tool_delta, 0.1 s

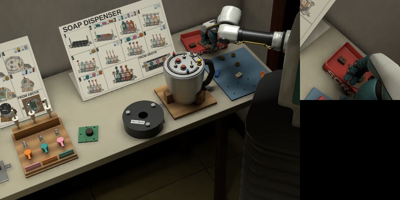R 147 1271 1603, -1 100 3, -48 -4 88, 26, tips 15 26 124, 24 67 125, 6 68 125, -10 41 66, -21 39 60. Base. Camera 2150, -5 70 71, 100 7 0

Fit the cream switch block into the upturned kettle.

R489437504501501493500t500500500i500500500r500500500l500500499 B500500500
